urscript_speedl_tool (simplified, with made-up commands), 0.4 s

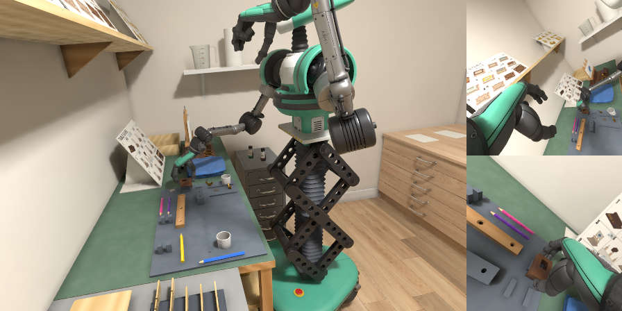R -252 497 1090, 0 100 -1, -98 0 -19, 46, tips 15 16 124, 24 77 125, 6 77 125, -10 40 60, -21 39 54. L 42 -11 758, -37 87 33, 63 50 -59, 57, tips 15 -11 124, 23 -83 126, 6 -82 126, -10 -40 66, -21 -39 59. Base. Camera 1315, -3 34 94, 100 8 0

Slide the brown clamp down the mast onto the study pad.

right: speedl(in_tool([0.000, 0.000, -0.053, 0.00, 0.00, 0.00]), a=5)
right: rq_move(171)
right: set_thumb([-0.001, 0.003, 0.000])
right: set_index([0.000, 0.000, 0.000])
right: set_middle([0.000, 0.000, 0.000])
right: set_ring([0.000, 0.002, -0.006])
right: set_little([-0.001, 0.003, -0.006])
left: speedl(in_tool([0.000, 0.000, 0.000, 0.00, 0.00, 0.00]), a=5)
left: rq_move(104)
left: set_thumb([0.000, 0.000, 0.000])
left: set_index([0.000, 0.000, 0.000])
left: set_middle([0.000, 0.000, 0.000])
left: set_ring([0.000, 0.000, 0.000])
left: set_little([0.000, 0.000, 0.000])
set_base([0.000, 0.000, 0.000])
